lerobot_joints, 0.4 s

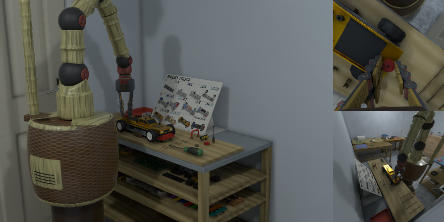R joints -3 3 43 106 0 28 165, 465 23 106, 0 0 -100, -31 95 0, 24. Torso joints 251. Camera -1469 -1260 697, 85 46 -25, 47 -88 -1
{"j1.pos": -3.0, "j2.pos": 3.1, "j3.pos": 42.6, "j4.pos": 106.5, "j5.pos": -0.1, "j6.pos": 27.6, "j7.pos": 165.2, "grip.pos": 18, "t1.pos": 251.4}

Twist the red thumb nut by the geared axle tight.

{"j1.pos": -3.0, "j2.pos": 2.9, "j3.pos": 42.7, "j4.pos": 106.7, "j5.pos": -0.3, "j6.pos": 27.6, "j7.pos": 165.9, "grip.pos": 29, "t1.pos": 251.4}
